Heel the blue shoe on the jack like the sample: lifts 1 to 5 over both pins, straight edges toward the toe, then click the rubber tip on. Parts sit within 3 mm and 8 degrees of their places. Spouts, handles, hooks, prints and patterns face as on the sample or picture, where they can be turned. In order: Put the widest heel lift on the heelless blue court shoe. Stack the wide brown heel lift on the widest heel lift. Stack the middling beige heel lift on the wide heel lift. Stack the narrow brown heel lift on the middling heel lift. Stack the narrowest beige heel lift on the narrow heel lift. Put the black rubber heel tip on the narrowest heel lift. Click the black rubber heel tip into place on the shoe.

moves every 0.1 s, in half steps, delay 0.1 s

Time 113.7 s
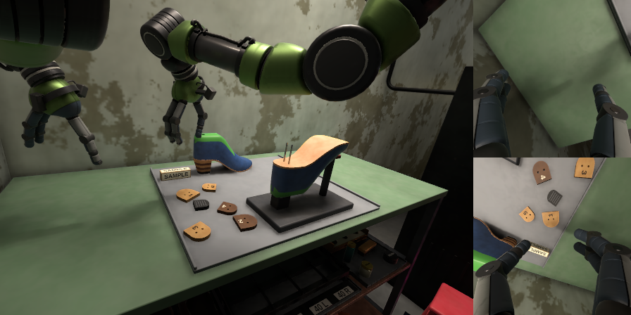C519 R474535393500600500449500414068t500457646i512542647m488542647e544490342 L412543366485597520598518487126t500575645i512426647m488426647e465482296

R506550499
R504578500
R505602501
R505612501
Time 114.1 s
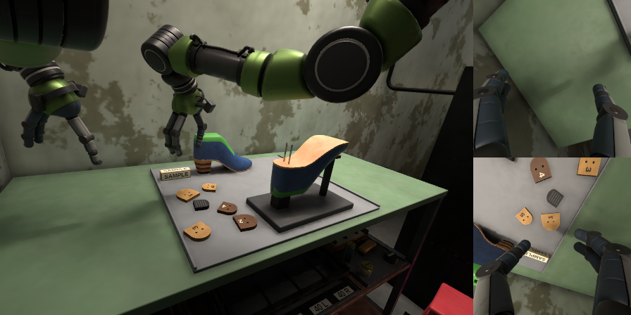C519 R475545393500600500449500414068t500457646i512542647m488542647e545491342 L412542366485597521598518487126t500575645i512426647m488426647e465483295

R505604501
R505586501
R505558501
R504532500
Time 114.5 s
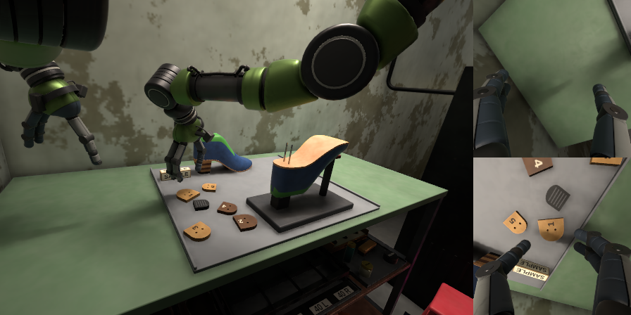C519 R475561393500600500449500414068t500457646i512542647m488542647e544490343 L412543366485597520598518487126t500575645i512426647m488426647e465482295

R504514500
hold
hold
hold
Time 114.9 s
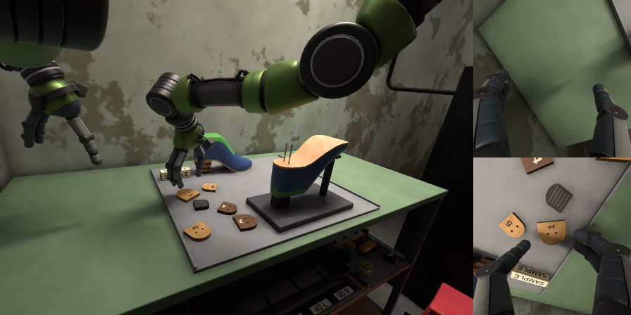C519 R475566393500600500449500414068t500457646i512542647m488542647e543489343 L412543366485597520598518487126t500575645i512426647m488426647e465483295

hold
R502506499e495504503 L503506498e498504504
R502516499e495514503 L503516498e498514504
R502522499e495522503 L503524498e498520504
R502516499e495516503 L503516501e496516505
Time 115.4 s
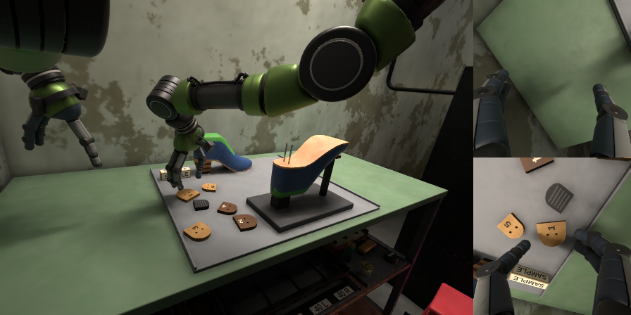C519 R475568393500600500449500414068t500457646i512542647m488542647e543490343 L412544366485597520598518487126t500575645i512426647m488426647e465484295

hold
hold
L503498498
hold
